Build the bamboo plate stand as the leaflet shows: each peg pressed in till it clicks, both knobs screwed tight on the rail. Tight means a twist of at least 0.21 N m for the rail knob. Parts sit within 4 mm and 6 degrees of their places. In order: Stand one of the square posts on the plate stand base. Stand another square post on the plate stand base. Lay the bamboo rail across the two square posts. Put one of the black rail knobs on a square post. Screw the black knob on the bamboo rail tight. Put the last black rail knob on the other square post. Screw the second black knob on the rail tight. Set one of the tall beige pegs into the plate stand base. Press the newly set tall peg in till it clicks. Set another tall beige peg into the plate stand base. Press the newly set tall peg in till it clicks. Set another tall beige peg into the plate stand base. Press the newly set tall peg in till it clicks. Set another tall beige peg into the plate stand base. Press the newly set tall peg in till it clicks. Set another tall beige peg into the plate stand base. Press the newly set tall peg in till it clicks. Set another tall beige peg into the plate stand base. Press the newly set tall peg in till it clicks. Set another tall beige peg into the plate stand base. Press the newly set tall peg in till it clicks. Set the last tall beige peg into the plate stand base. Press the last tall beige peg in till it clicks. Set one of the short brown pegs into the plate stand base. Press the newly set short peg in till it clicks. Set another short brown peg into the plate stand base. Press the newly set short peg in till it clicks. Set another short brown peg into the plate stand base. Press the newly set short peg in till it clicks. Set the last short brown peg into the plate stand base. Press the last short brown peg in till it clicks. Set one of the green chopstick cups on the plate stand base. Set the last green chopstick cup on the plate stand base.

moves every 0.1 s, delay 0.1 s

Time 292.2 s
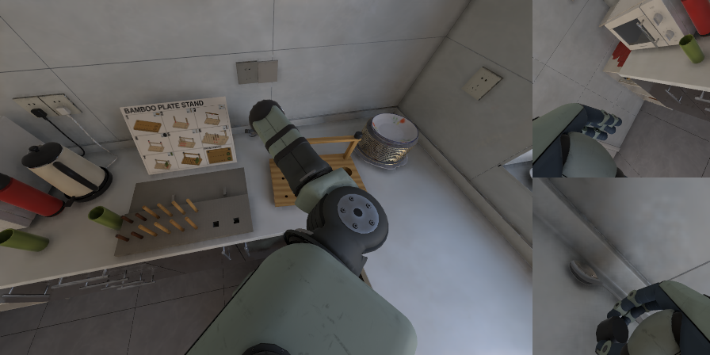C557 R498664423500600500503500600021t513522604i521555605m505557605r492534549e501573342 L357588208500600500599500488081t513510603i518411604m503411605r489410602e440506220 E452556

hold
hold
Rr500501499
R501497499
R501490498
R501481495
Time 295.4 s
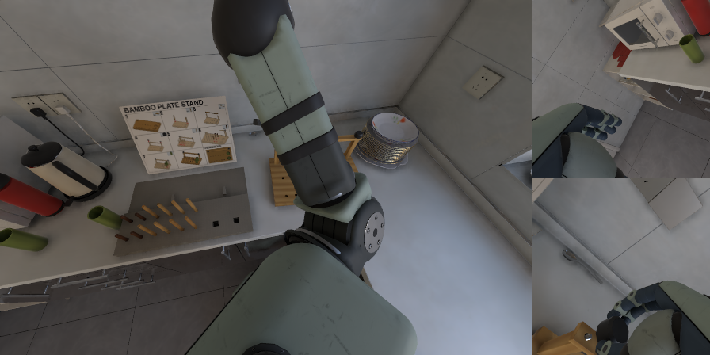C557 R512620381500600499507501600021t513522604i521555605m505557605r492536547e497520312 L357588208500600500599500488081t513510603i518411604m503411605r489410602e440506220 E452556

R500504499502500500500
R499512500503500499500
R499515500503500499500
R499512500503500499500
R500509499
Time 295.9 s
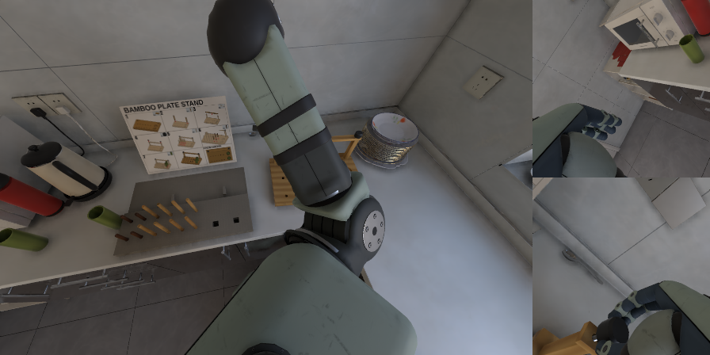C557 R512625381501600503507497600021t513522604i519555605m505557605r492536547e494523314 L357588208500600500599500488081t513510603i518411604m503411605r489410602e440506220 E452556

R500506499
R501506499
R501506499
R501505499
hold
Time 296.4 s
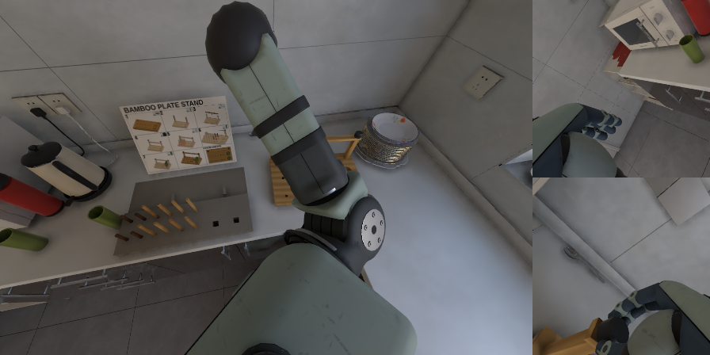C557 R512628382501600505507495600021t513522604i519555605m505557605r492536547e492526316 L357587208500600500599500488081t513510603i518411604m503411605r489410602e440506220 E452556

hold
R501502500500509500500
R500502500500519500500
R500502499500529500500
R500502499500537500500
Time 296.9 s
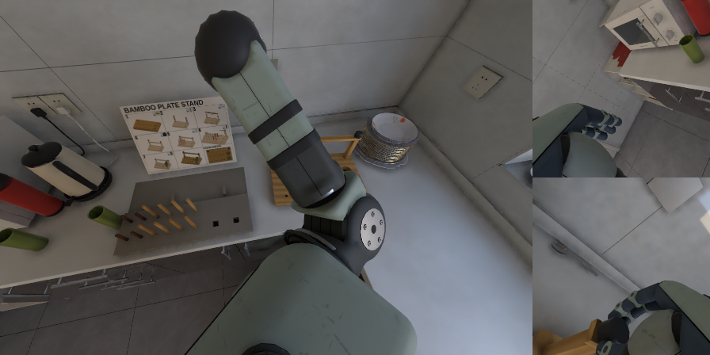C557 R511628382502600504526495596021t512522604i519555605m505557605r492536547e489527315 L357588208500600500599500488081t513510603i518411604m503411605r489410602e440506221 E452556

R500502500500544500500
R500502501500547500500
R501502501500549500500
R501502500500549500500
R501502500500549500500
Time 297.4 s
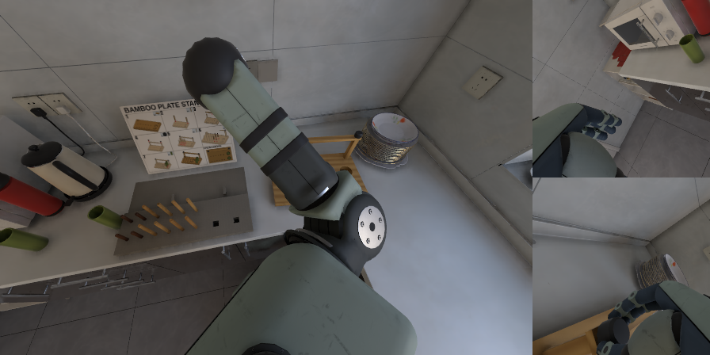C557 R512628383504600502589496545021t512522604i519555605m505557605r492536547e483534314 L357588208500600500599500488081t513510603i518411604m503411605r489410602e440506221 E452556

R501502500500549500500
R501502500499549500500
R501502500499549500500
R501502500500550500500
R501502500500549501500
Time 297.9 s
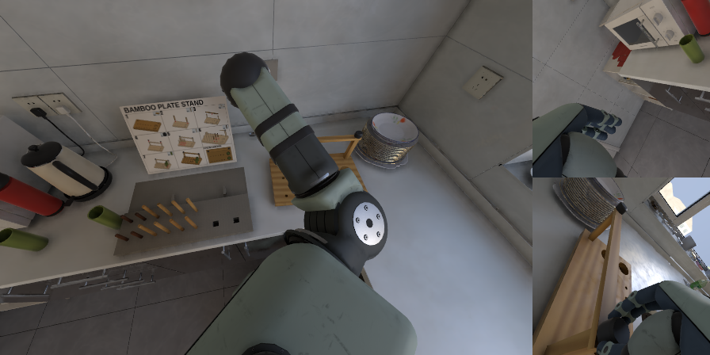C557 R512628383504600498590495456021t512522604i519555605m505557605r492536547e491544329 L357588208500600500599500488081t513510603i518411604m503411605r489410602e440506221 E452556

R501502500500546501500
R501501500500541500500
R501501499500533500500e524514515
R501501499500524501500t502516495i499491497m500492497
R501501499500513501500t501505499i500497499m500497499
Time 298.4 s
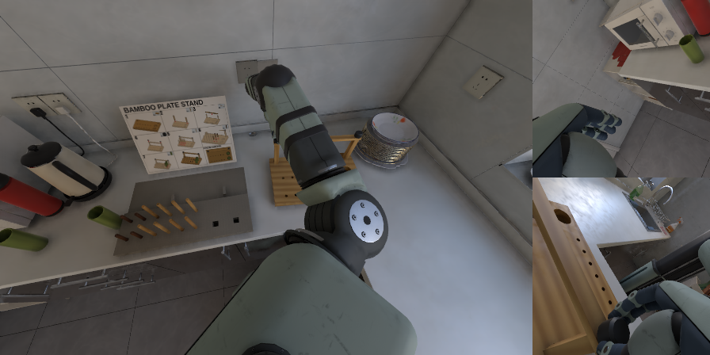C557 R512628383501600496537496407021t512522604i519555605m505557605r492536547e505554341 L357587208500600500599500488081t513510603i518411604m503411605r489410602e440506220 E452556

Rt500499500i500501500m500501500
R500501499500501500500
Ri499501500m500501500
Rt500499500
Rt500497500i500503500m500503500
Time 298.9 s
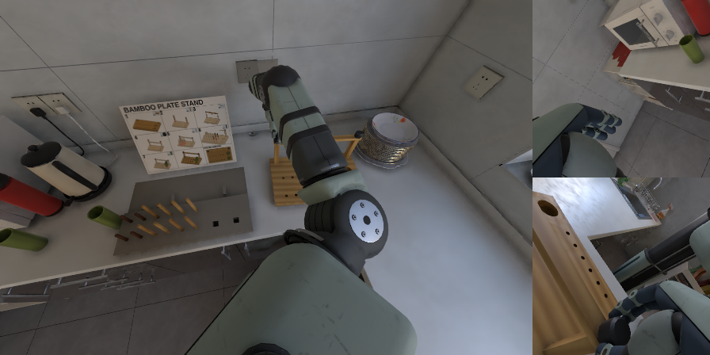C557 R512629383501600496530496405025t511520604i519557605m505559605r492536547e508555342 L357587208500600500599500488081t513510603i518411604m503411605r489410602e440506220 E452556

Rt501493500i500508500m500507500r500499502
Rt501493500i500511500m500508500r500498505
Ri500507500m500505500r500498505
Ri500502500m500501500r500499505
Rr500500504
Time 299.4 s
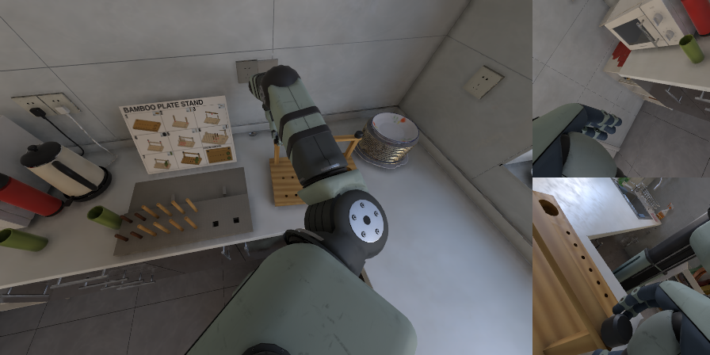C557 R512629382501600496530496405041t512513604i519567605m505567605r492534552e508555342 L357587208500600500599500488081t513510603i518411604m503411605r489410602e440506220 E452556

hold
hold
Rr500500501
hold
R500499498
hold
R500499498
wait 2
R500499496500491500500
R500498495500480500500
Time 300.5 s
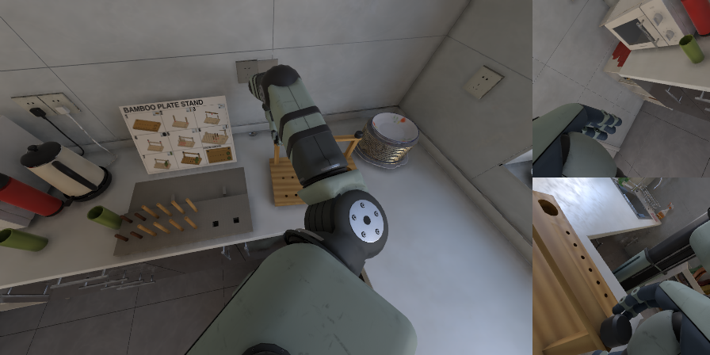C557 R512629382500600496530496405041t512512604i519566605m505566605r492534555e508554342 L357587208500600500599500488081t513510603i518411604m503411605r489410602e440506220 E452556

R500498496501468500500
R500498497501460500500
R499498498500453500500
R500499498500449500500
R501499498501448500500
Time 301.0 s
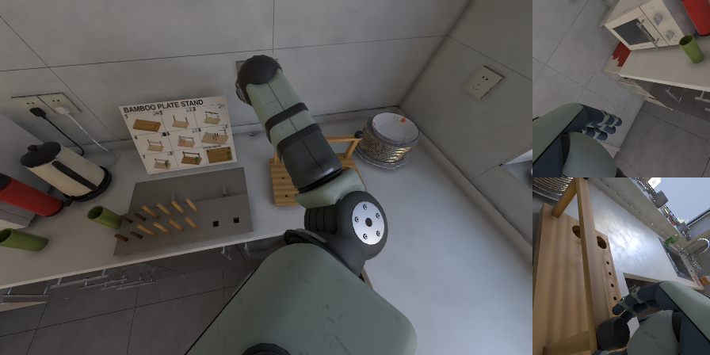C557 R512629381503600497581496441041t512512604i519566605m505566605r492534555e496546333 L357587208500600500599500488081t513510603i518411604m503411605r489410602e440506220 E452556

R501499499501448501500
R501499499500448501500
R501499499500447500500e483485470
R501499500500447500500
R500500500500448501500
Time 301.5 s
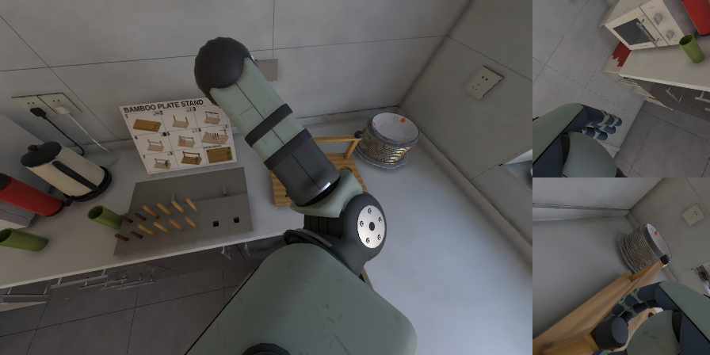C557 R512629381503600500593497536041t512512604i519566605m505566605r492534555e485534316 L357587208500600500599500488081t513510603i518411604m503411605r489410602e440506220 E452556

R500500500500447501500
R501499500500447501500
R501499500500449501500e526487514
R501500500500451501500e531491521
R501500500500452501500
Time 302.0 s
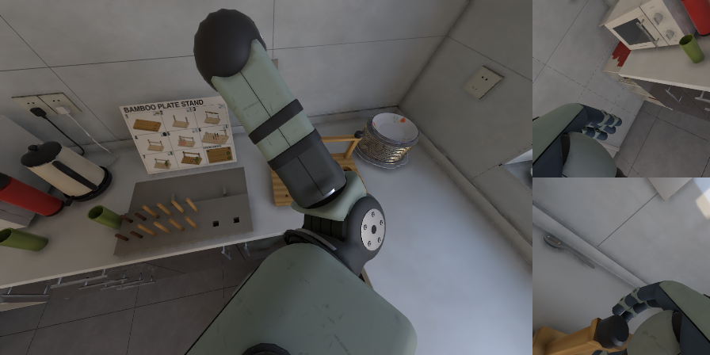C557 R512628381501600502522498598041t512512604i519566605m505566605r492534555e491526315 L357587208500600500599500488081t513510603i518411604m503411605r489410602e440506221 E452556

R501499501499453500500
R501498501499452500500
R501499500499450501500e547510529
R501499500499448501500
R501499500500447500500
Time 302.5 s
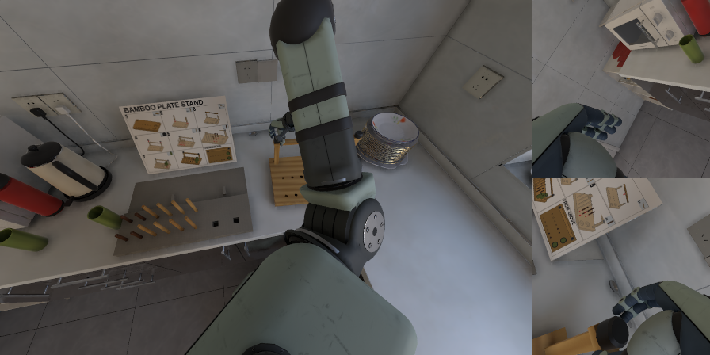C557 R511628381500600501437499577041t512512604i519566605m505566605r492534555e515526329 L357587208500600500599500488081t513510603i518411604m503411605r489410602e440506220 E452556

R501499499500446500500
R500499498499447500500
R501500498499449500500e524530518
R501500498500452500500e529528515
R501498499500461500500t500504500i501497500m500497500
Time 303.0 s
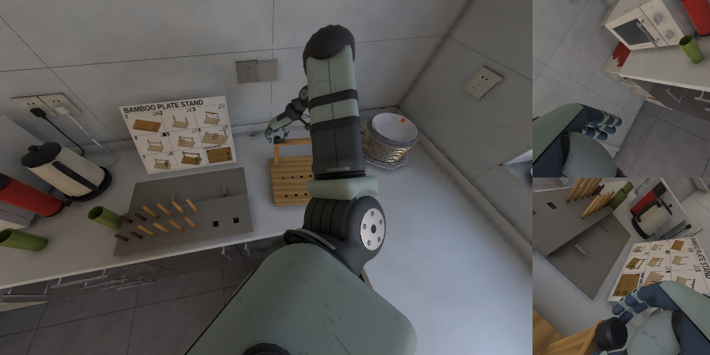C557 R511629381500600500401500488041t512512604i519566605m505566605r492534555e530539340 L357588208500600500599500488081t513510603i518411604m503411605r489410602e440506220 E452556

R501497499500471500500t500507500i501493500m500493500e515522508
R501499498500482499500t500510500i500490500m500490500
Rt500504500i500495500m500495500e505502500
R499499497500500500500t500503500i500495500m500495500
R500498498500503500500t501503499i500498499m500498499
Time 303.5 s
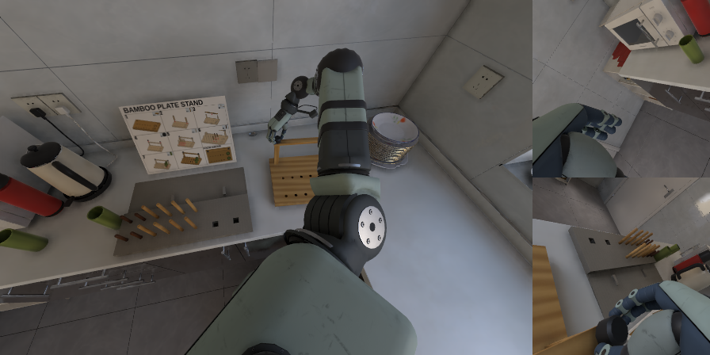C557 R512629381500600500417500444026t512520604i520558605m505558605r492534555e537547344 L357587208500600500599500488081t513510603i518411604m503411605r489410602e440506220 E452556

R501499499500508500500t501514496i499493498m500494497r500500498
R500499498500515500500t502523493i498489497m500490496
R499499498500525500500t503524492i498488497m500489496r500500497
R499498498501536500500t504524492i498488497m499487496
R499498498501544500500r500500498
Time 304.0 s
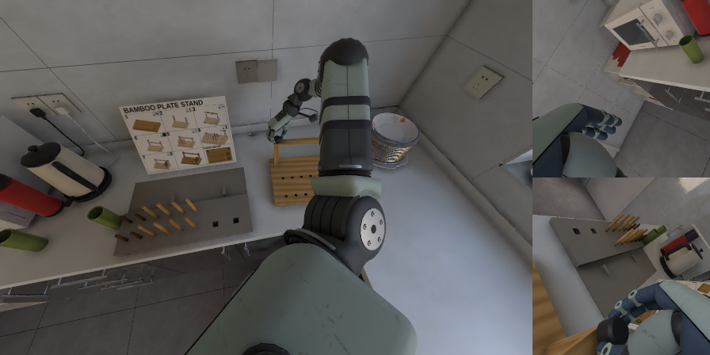C557 R511629381500600499406500465022t512522604i520556605m505557605r492534553e537542341 L357587208500600500599500488081t513510603i518411604m503411605r489410602e439506220 E452556

R500498499500549500500t503522493i499490497m500489496r500500498
R500499499500551500500t503519495i499492498m500491497r500500498
R500499499501551499500t502515496i499494498m500493497r500500498
R500499499501552499500t502512497i499495499m500495498r500500498e470479481
R500500499500552500500t502510498i499496499m500496498r500500498
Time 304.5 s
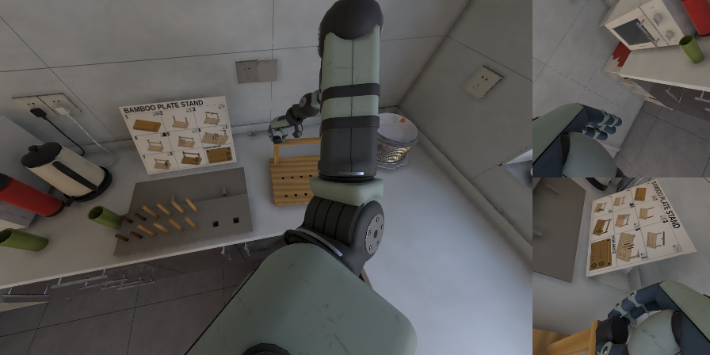C557 R511629381500600500416500553022t512521604i520555605m505556605r492534550e530526332 L357588208500600500599500488081t513510603i518411604m503411605r489410602e439506220 E452556

R500500499500550500500t502508498i500497499r500501498
R500500499500548499500
R500500499500548499500t502511498i499495499
R500500499501549499500t502514496i499494498m500494498r500501499
R500500500501550500500t502516495i499493498m500492497
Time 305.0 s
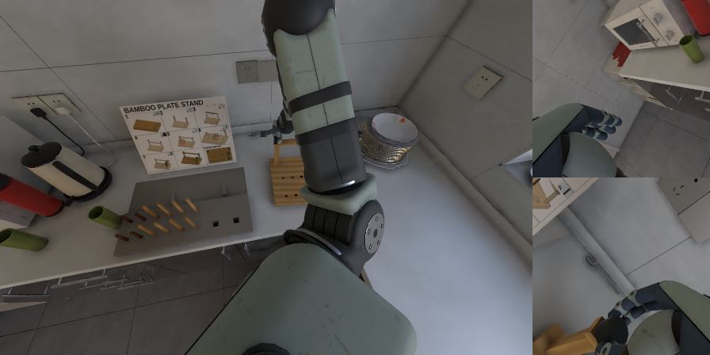C557 R512629381500600499494501600023t512521604i520556605m505556605r492535548e507521321 L357588208500600500599500488081t513510603i518411604m503411605r489410602e440506220 E452556

R500500500500551500500t502515496m500492498
R500500500500553500500t502515496
R500499499500554500500
R500499499500554500500
R500500499500553500500
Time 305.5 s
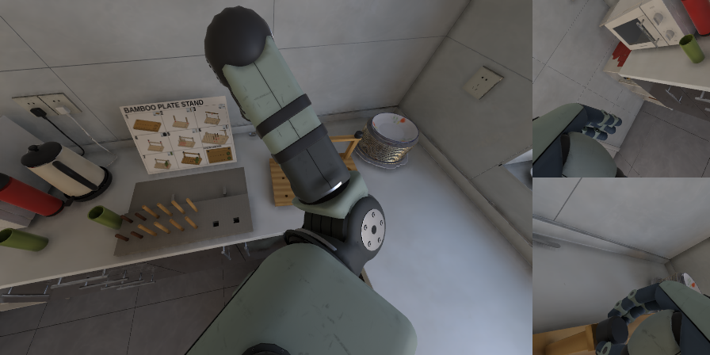C557 R512629382500600500578500562022t512522604i520556605m505556605r492536547e491528317 L357588208500600500599500488081t513510603i518411604m503411605r489410602e440506220 E452556

R501500499500553500500t502513496m500493497
R501499499500552500500t502513497i499494499
R501499499500552500500
R500499498500552501500
R500499497500551501500t502513497
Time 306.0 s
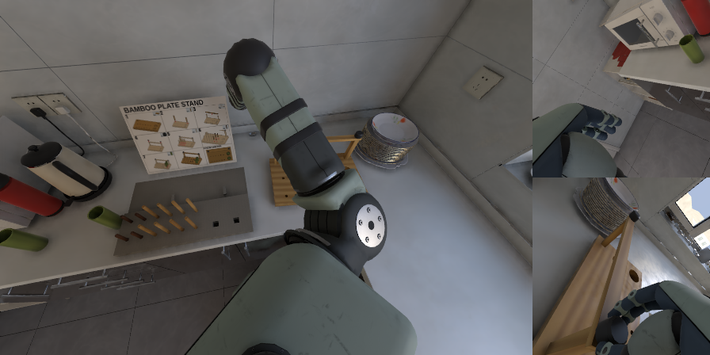C557 R512628381500600501595500468022t512521604i521556605m506556605r492536547e495540329 L357588208500600500599500488081t513510603i518411604m503411605r489410602e440506220 E452556

R501499498499547500500t502512497m499494498
R501499498499542500500t502511497i499495498
R500499498500533500500
R500499498500522500500t501507498i499497499m500496499e515506508
R500499498500511501500t500502500i500499500m500499500
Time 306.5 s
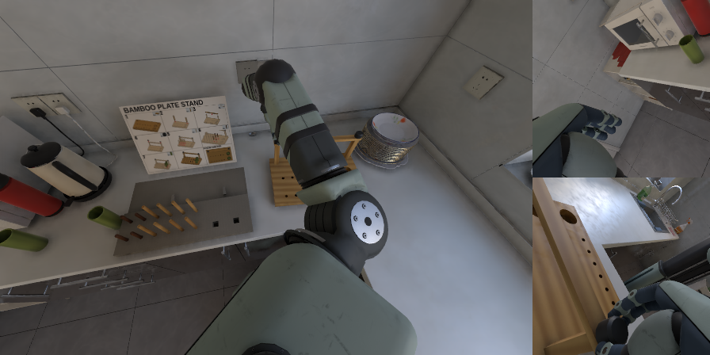C557 R512629381501600500540500408022t512521604i521556605m505556605r492536547e506551340 L357587208500600500599500488081t513510603i518411604m503411605r489410602e440506220 E452556

Rt500499500i500500501m500501500
Ri500501500
Ri500501500m500501500
R501499498t500499500i500501500m500501500
Rt500496500i500504500m500504500
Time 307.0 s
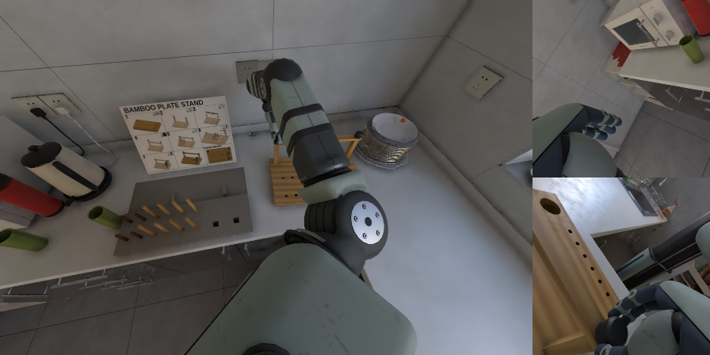C557 R512629381500600500531500405026t512519604i521557605m505558605r492536547e509551341 L357588208500600500599500488081t513510603i518411604m503411605r489410602e440506220 E452556

Rt501492500i500508500m500507500r500499503
Rt501494500i499508500m500507500r500499504
Rr500500505
Rr500499505
Rr500499504
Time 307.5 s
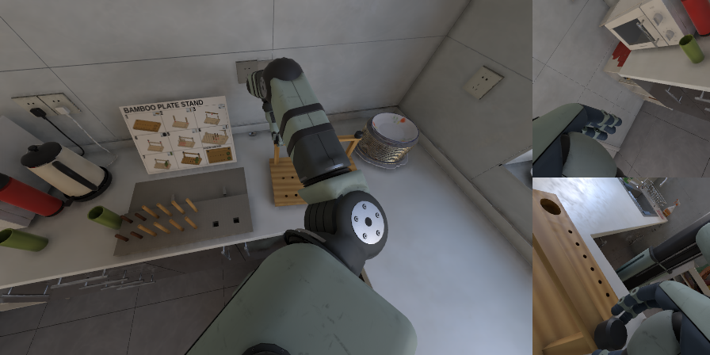C557 R512628381500600500531500405040t513513604i520565606m505566605r492535551e509551341 L357588208500600500599500488081t513510603i518411604m503411605r489410602e440506220 E452556

Rr500499503
hold
hold
R500499499500491500500
R500499500500480500500
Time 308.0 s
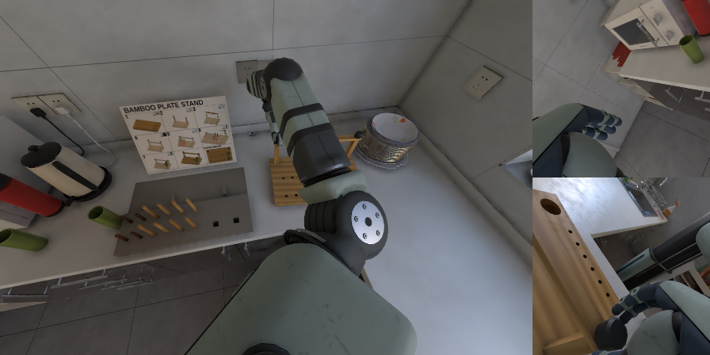C557 R512629381500600500532500405042t513512604i520566606m505566605r492534555e509551341 L357588208500600500599500488081t513510603i518411604m503411605r489410602e440506220 E452556

R500499499500468500500
R500499498501460500500
R500499498501453500500
R501499499500450500500
R501499499500448500500
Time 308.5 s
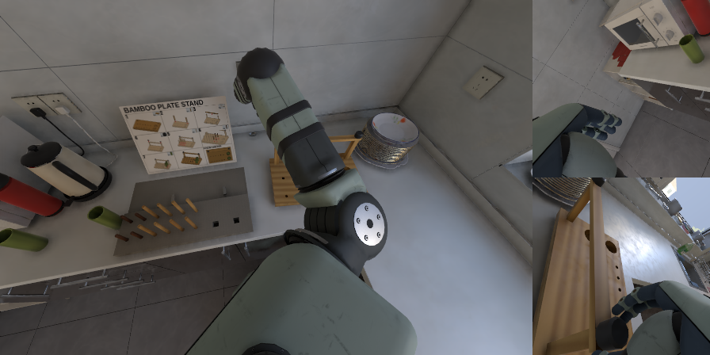C557 R512629381500600500586500450042t513512604i520566606m505566605r492534555e498544333 L357588208500600500599500488081t513510603i518411604m503411605r489410602e440506220 E452556

R500499499500447500500
R500499500500448500500
R501499500501448500500
R501499500501447500500
R500499500500447500500
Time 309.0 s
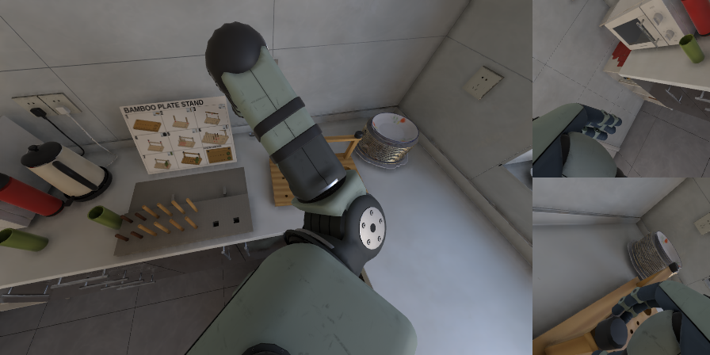C557 R512629382500600500589500545042t513512604i520566606m505566605r492534555e490531320 L357588208500600500599500488081t513510603i518411604m503411605r489410602e440506220 E452556

R500500499500447500500
R500500500500448501500
R501500500500450501500
R501500500500452500500
R501499500500452500500
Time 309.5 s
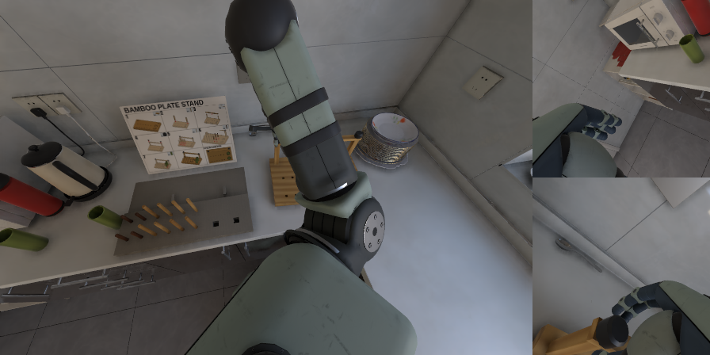C557 R512629381500600499513501599042t513512604i520566606m505566605r492534555e499523318 L357588208500600500599500488081t513510603i518411604m503411605r489410602e440506220 E452556

R501499500500452501500e549499522
R501499500500451501500
R501499500500448501500
R500499500500448501500
R500499499500446500500
